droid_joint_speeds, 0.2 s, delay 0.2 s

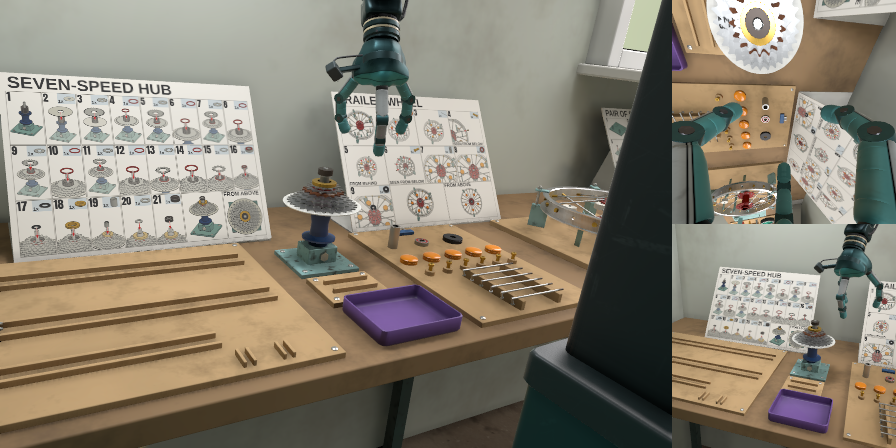R joints 26 70 15 -4 -111 3, 586 -271 216, 17 -18 -97, 86 -45 23, 101, tips 0 -63 153, 49 28 153, -49 28 153. Torso joints 776. Base. Camera -198 317 367, 79 -53 -32, -52 -84 11

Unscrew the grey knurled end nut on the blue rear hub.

[0.00, -0.18, 0.33, 0.29, 0.05, 0.68, 0.54, 0.000, 0.026, 0.000, -0.031, -0.018, -0.045, 0.031, -0.018, -0.045, 0.006, 0.000, 0.000, 0.00]
